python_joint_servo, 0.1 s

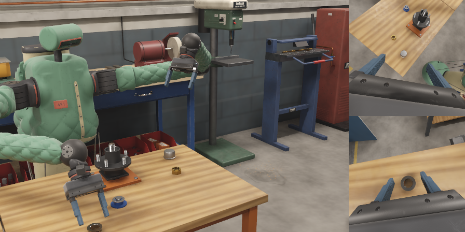R joints 90 41 -90 82 -118 62 50, 1041 -275 872, 61 -2 -79, -3 -100 0, 70. L joints 104 71 -78 116 -64 77 -18, 666 314 1125, 24 -53 -81, -92 -40 -1, 110. Torso joints 501. Base. Camera 2041 -669 1515, -78 55 -30, 58 82 -2
right.servo_j([1.570, 0.718, -1.578, 1.429, -2.057, 1.090, 0.865])
right.gripper.move(0.070)
left.servo_j([1.823, 1.245, -1.353, 2.023, -1.112, 1.335, -0.314])
left.gripper.move(0.110)
torso.move(0.501)
base.move(0.000, 0.000, 0.000)

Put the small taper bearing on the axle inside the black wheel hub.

right.servo_j([1.565, 0.717, -1.579, 1.432, -2.063, 1.087, 0.871])
left.servo_j([1.821, 1.244, -1.354, 2.022, -1.113, 1.334, -0.315])
